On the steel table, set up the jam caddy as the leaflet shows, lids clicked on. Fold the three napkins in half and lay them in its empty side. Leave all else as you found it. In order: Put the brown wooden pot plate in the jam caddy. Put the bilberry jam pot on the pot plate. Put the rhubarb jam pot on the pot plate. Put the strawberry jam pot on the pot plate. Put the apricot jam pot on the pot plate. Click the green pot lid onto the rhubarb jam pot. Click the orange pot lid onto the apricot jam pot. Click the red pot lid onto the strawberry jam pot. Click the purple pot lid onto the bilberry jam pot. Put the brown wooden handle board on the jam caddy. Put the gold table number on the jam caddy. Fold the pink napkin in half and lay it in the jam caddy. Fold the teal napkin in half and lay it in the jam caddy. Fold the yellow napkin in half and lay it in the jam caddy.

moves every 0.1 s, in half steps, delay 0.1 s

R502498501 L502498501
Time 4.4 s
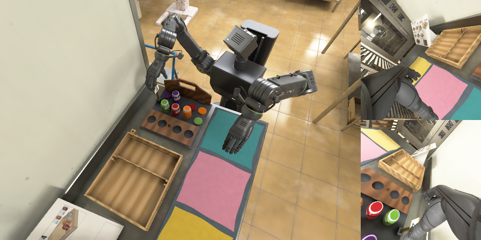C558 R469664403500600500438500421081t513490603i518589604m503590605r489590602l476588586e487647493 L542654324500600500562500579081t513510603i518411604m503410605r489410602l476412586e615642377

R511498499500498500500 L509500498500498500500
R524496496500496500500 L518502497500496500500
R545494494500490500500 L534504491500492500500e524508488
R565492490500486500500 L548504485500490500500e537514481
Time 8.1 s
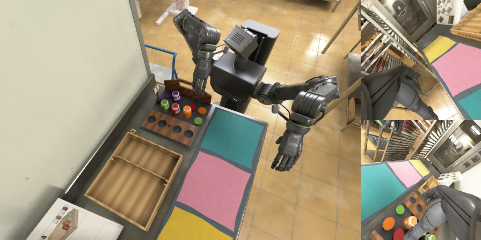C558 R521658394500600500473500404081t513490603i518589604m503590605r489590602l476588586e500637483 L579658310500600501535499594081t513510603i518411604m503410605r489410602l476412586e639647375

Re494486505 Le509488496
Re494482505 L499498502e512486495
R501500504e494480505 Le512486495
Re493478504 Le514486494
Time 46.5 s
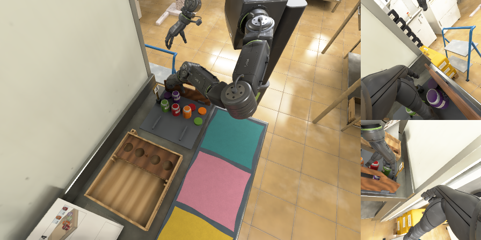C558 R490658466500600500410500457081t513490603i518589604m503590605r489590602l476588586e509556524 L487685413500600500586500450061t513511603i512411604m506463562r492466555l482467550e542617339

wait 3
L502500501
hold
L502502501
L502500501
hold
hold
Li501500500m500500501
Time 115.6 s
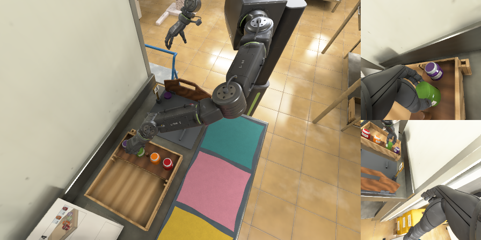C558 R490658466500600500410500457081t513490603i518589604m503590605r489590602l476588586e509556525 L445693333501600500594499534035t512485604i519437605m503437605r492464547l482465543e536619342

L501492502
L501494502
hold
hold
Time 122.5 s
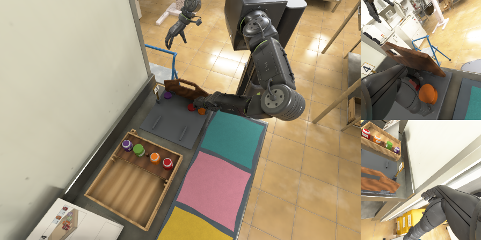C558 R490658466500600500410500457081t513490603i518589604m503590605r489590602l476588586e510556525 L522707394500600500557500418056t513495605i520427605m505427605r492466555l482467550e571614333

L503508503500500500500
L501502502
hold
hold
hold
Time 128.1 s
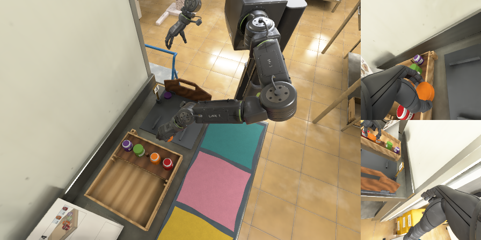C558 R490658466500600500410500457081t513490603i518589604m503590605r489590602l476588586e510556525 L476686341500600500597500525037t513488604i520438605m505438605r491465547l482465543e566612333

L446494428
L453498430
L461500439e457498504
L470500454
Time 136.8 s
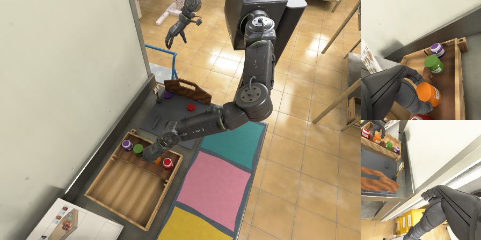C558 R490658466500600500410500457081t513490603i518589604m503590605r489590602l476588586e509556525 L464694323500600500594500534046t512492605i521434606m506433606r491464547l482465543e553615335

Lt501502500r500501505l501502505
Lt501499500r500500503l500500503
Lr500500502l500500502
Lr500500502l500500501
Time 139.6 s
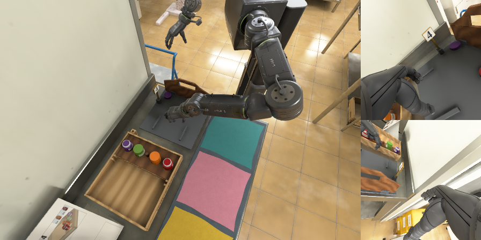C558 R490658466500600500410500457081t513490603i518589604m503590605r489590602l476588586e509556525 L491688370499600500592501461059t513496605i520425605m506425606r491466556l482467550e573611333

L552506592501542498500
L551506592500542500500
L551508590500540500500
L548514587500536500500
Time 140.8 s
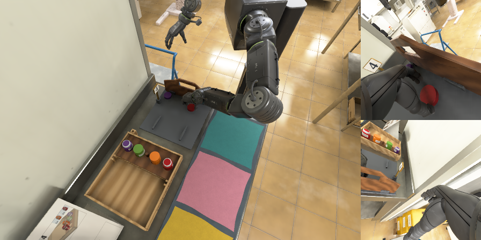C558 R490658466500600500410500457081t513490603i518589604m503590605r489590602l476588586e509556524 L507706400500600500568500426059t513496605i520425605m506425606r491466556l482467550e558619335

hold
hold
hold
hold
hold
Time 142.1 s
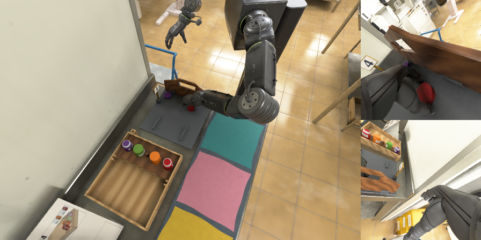C558 R490658466500600500410500457081t513490603i518589604m503590605r489590602l476588586e509556524 L507709400500600500568500426057t513496605i520426605m506426606r491466556l482467550e557619335

Lt500496500i500504500m500505500
Lt500496500i500505500m500506500
Lt500496500i500505500m500506500
Lt500496500i500505500m500506500
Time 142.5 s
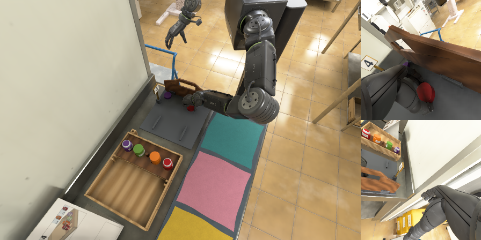C558 R490658466500600500410500457081t513490603i518589604m503590605r489590602l476588586e509556524 L507709400500600500568500426046t513491605i520431605m506433606r491466556l482467550e557619335

Lt500496500i500505500m500506500
Lt500501500i500505500m500502499
Li500505500
Lt500497500i500501500m500503499
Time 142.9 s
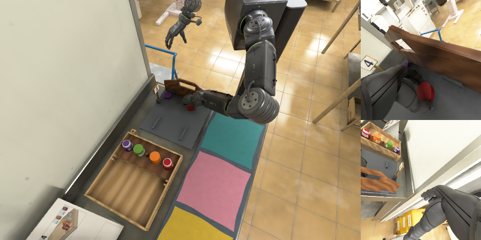C558 R490658466500600500410500457081t513490603i518589604m503590605r489590602l476588586e509556524 L507709400500600500568500426041t513491605i520437606m506437606r491466556l482467550e557619335

Lt500488499i500503500m500506499r500500498l500500499
Lt501481497i499505499m500509498l501500498
Lt501480496i499508498m499510497r500500497
Lt501480497i499510498m499512497l501499498
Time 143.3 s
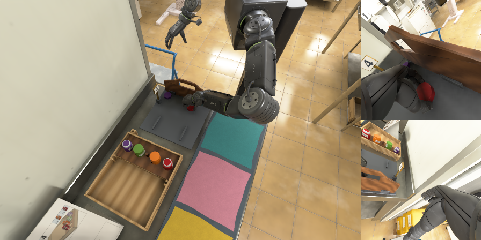C558 R490658466500600500410500457081t513490603i518589604m503590605r489590602l476588586e509556524 L507709400500600500568500426038t513488605i520437606m506438605r492466554l482467549e557619335

Lr500500498l501500498
Lr500500498
Lt501480496r500500498l500500498
hold
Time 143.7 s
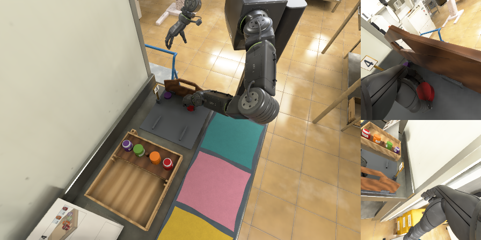C558 R490658466500600500410500457081t513490603i518589604m503590605r489590602l476588586e509556524 L507709400500600500568500426037t513488605i520438605m505439606r492466551l482467546e557619335

Lr500500498l500500498
hold
L502492501m500512496r500500498l500499498
L501478498
L498462491500498500500
L497448482500494500500t500480496r500499499l500499499
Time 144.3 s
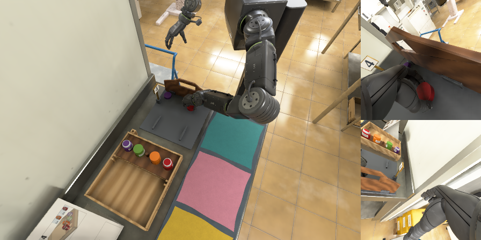C558 R490658466500600500410500457081t513490603i518589604m503590605r489590602l476588586e509556524 L507707400500600500568500427037t513488605i520438605m505439606r492467549l482466544e559618335

L491448466500486500500
L486458446500476500500
L481470428500468500500
L478476419500462500500r500499499
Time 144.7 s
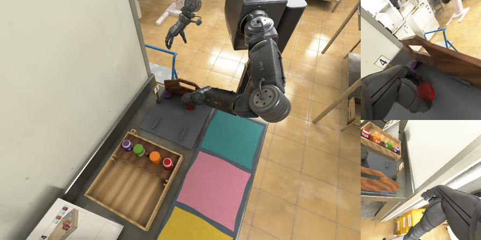C558 R490658466500600500410500457081t513490603i518589604m503590605r489590602l476588586e509556525 L505699393500600500574500433037t513488605i520438605m505439606r492466548l482465543e567614333

L478478417500460500500
L479480415498460499500
L479480415498460501500
L479480415498460501500
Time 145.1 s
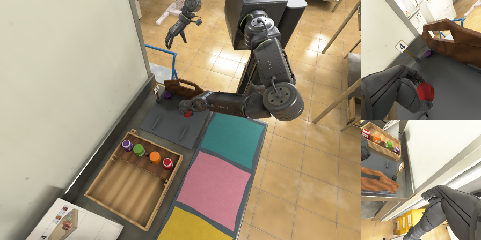C558 R490658466500600500410500457081t513490603i518589604m503590605r489590602l476588586e509556525 L501695378500600500588500452037t513488605i520438605m505439606r492465547l482465543e575612333

L479478415499460502500
L479478415500460500500
L477478414500460500500e522500504
L479478415498460499500e515504504
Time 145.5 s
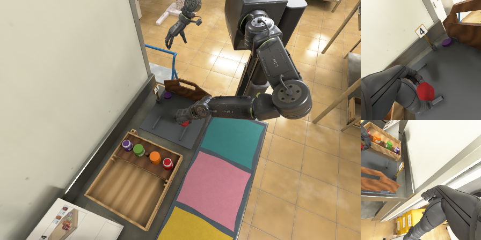C558 R490658466500600500410500457081t513490603i518589604m503590605r489590602l476588586e509556525 L497692363500600501597500474037t513488605i520438605m505439606r492465547l482465543e579610334

L478478417498460501500e512504501
L478480417498460501500e506502502
L479480415500460500500
L479478415500460500500
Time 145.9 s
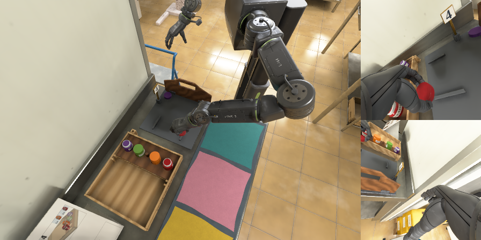C558 R490658466500600500410500457081t513490603i518589604m503590605r489590602l476588586e509556525 L492689349500600500600500498037t513488605i520438605m505439606r492465547l482465543e581611334

L476480416500462500500
L472482417498464501500
L468488418498470501500
L461492418
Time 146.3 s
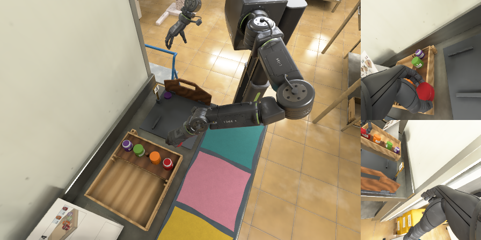C558 R490658466500600500410500457081t513490603i518589604m503590605r489590602l476588586e509556525 L488686334500600501598500520037t513488605i520438605m505439606r492465547l482465543e578611334

L459496426
L461498435
L467500449
L476498462
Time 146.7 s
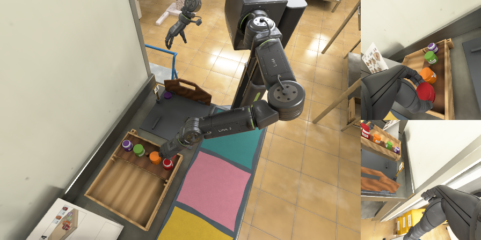C558 R490658466500600500410500457081t513490603i518589604m503590605r489590602l476588586e509556525 L481686321500600500597500525037t513488605i520438605m505439606r492465547l482465543e571611333

L484498477
hold
hold
hold
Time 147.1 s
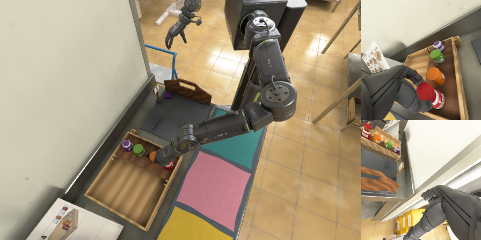C558 R490658466500600500410500457081t513490603i518589604m503590605r489590602l476588586e509556525 L478686317500600500597500525037t513488605i520438605m505439606r492465547l482465543e568612333

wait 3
L503498503
hold
hold
L503500503
L503504503
L503508503
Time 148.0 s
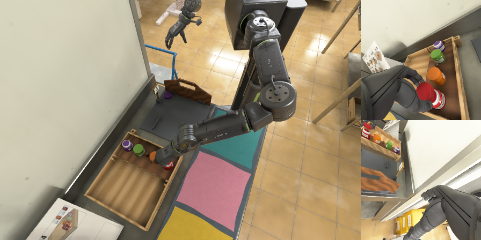C558 R490658466500600500410500457081t513490603i518589604m503590605r489590602l476588586e509556525 L478686317500600500597500525037t513488605i520438605m505439606r492465547l482465543e568612333

L503510503
L503512503498500501500
L503514503
L503514505
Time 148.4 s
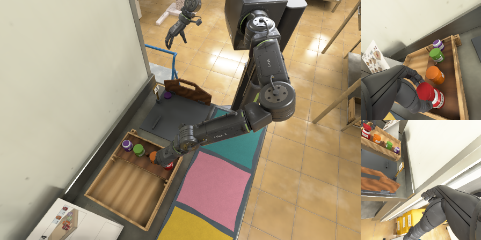C558 R490658466500600500410500457081t513490603i518589604m503590605r489590602l476588586e509556525 L478688317499600499597501525037t513488605i520438605m505439606r492465547l482465543e568612333

L503514505
L503514503
L503514503t499481496m500512495r499499500
L503514503
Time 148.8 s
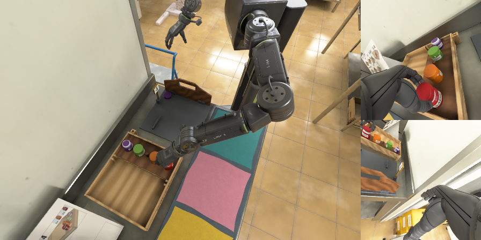C558 R490658466500600500410500457081t513490603i518589604m503590605r489590602l476588586e509556525 L478691317499600499597501525037t513488605i520438605m505439606r492465547l482465543e567612333

L502512501
L504508501
L504506501
L501502502t502480497
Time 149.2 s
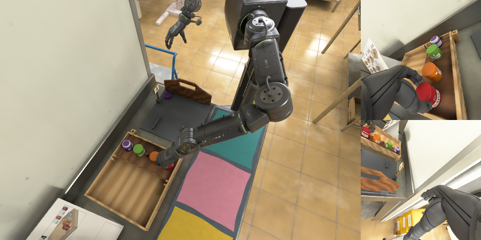C558 R490658466500600500410500457081t513490603i518589604m503590605r489590602l476588586e509556525 L478693317499600499597501525037t511489604i520439605m505439605r491464547l482465543e566613333

hold
hold
hold
L503500503t503469492i498513497m500517494
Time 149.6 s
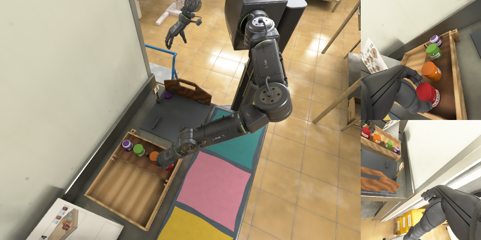C558 R490658466500600500410500457081t513490603i518589604m503590605r489590602l476588586e509556525 L478694317499600499597501525037t512489604i520439605m505439605r491464547l482465543e565613333

L503502503t505456483i498520493m499523490
L503506503t505456482i498521493
L501506502t505456482m498524489
L503508503i497521493
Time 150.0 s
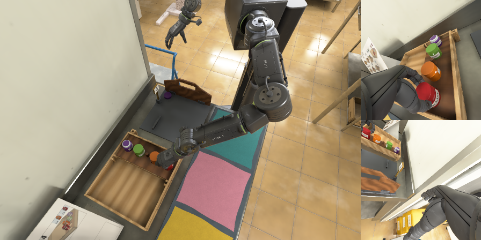C558 R490658466500600500410500457081t513490603i518589604m503590605r489590602l476588586e509556525 L478694317499600499597501525035t512487604i520440605m504439605r491464547l482465543e565613333

L503510503m500525489
L502512501
L502514501t502458482m507525488
L502516501
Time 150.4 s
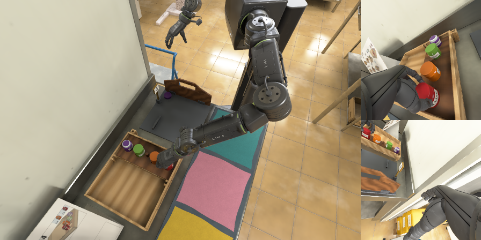C558 R490658467500600500410500457081t513490603i518589604m503590605r489590602l476588586e509556524 L478695317499600499597502525033t515486604i519440605m497441604r491464547l482465543e564613334

L502518501
L504520501t500458483m505525489
L504522501t503457482m505521492
hold
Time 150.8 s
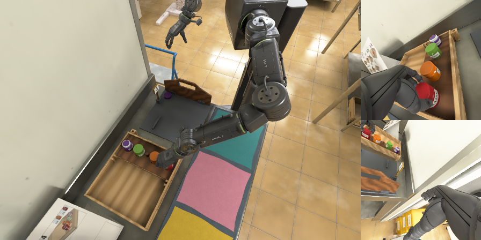C558 R490658467500600500410500457081t513490603i518589604m503590605r489590602l476588586e509556524 L478695317498600499597502525034t515487604i520440605m504439604r491464547l482465543e564613334

hold
hold
L504516501
L504514501
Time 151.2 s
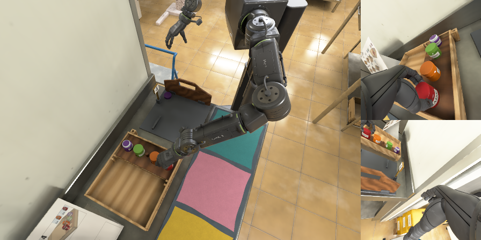C558 R490658467500600500410500457081t513490603i518589604m503590605r489590602l476588586e509556524 L478695317498600499597502525034t515487604i520440605m505439604r491464547l482465543e564613334

L504510501
L504506501
L504502501
L504496501
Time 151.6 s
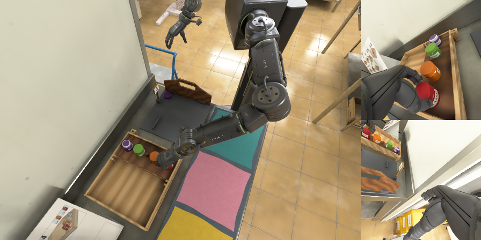C558 R490658467500600500410500457081t513490603i518589604m503590605r489590602l476588586e509556524 L478695317499600499597501525034t515487604i520440605m505439605r491464547l482465543e564613334

L503492503
L503488503
L503486503t502460484i497519494m499522491
L503484503t501467490i498515496m499518494r500499499
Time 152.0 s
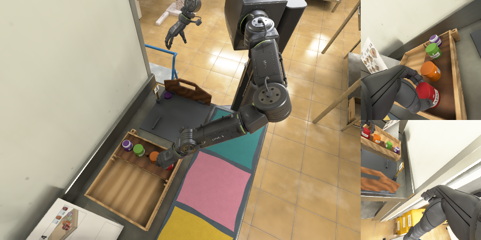C558 R490658466500600500410500457081t513490603i518589604m503590605r489590602l476588586e509556525 L478694317499600499597501525035t515487604i520440605m505439605r491464547l482465543e565613333

L503486503t501468490
hold
hold
hold
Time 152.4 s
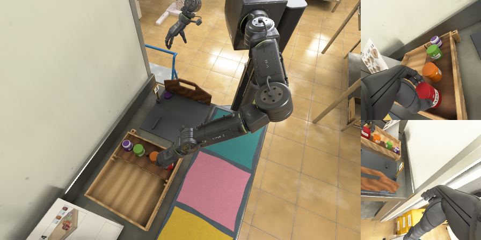C558 R490658466500600500410500457081t513490603i518589604m503590605r489590602l476588586e509556525 L478693317499600499597501525035t515487604i521440605m504439606r491463547l482465543e566613333

Lt501471492i498514497m501517494
L503500503t500475494i498511497m501515495
L503504503t500478496i498510498m501514496
L503506503t499480496i498509498m501512496
L503508503t500482497i498508499
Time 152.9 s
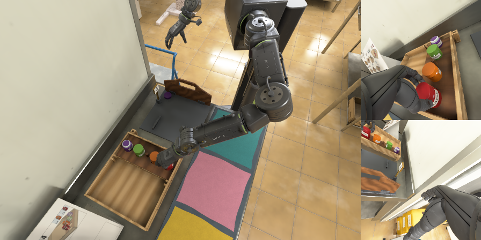C558 R490658466500600500410500457081t513490603i518589604m503590605r489590602l476588586e509556525 L478693317499600499597501525036t514488605i521440605m504439606r491463547l482465543e566613333

L503506503t500483497i498507499m501511497
L501504502m500510497
L501502502t500484497i498506498
hold
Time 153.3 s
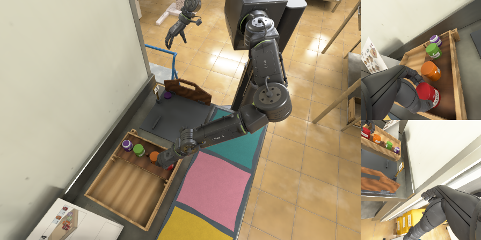C558 R490658466500600500410500457081t513490603i518589604m503590605r489590602l476588586e509556525 L478695317499600499597501525036t514488605i520440605m505439606r491463547l482465543e565613333

L503500503
Lt500485498i499506499
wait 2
Lt500492500i499503500m500505499
L503498503t500499500i499500500m500500501
Lt500501500i500499500m500499500
L501498502t500501500i500498500m500499500
L501498502t500502499i500498499m500498499
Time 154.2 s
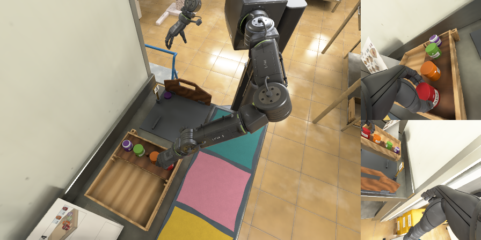C558 R490658466500600500410500457081t513490603i518589604m503590605r489590602l476588586e509556525 L478695317499600499597501525040t514490605i520438605m504437606r491463547l482465543e565613333

Lt500503500i500497500m500497500
Lt500507499i500491500m500490499r500502503l500500502
Lt499504500m501492499r500501503l500501503
Lt499501500r500501503l501502505
Lm501499500r500501506
